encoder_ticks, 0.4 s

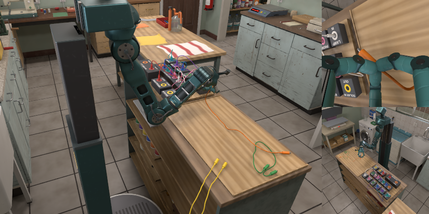R joints 10 15 121 49 -77 147, 545 60 1059, 42 35 -84, -64 -54 -54, 0, tips 0 -6 133, 8 5 138, -8 5 138. Torso joints 739. Base. Camera -186 -919 1717, 35 76 -54, 91 -41 1
2163,2215,3425,2601,1167,3715,0,0,-6,133,8,5,138,-8,5,138,739,0,0,2048

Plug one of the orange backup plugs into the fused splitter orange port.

2162,2223,3412,2601,1171,3712,0,0,1,128,-11,-6,120,11,-6,121,739,-5,0,2048
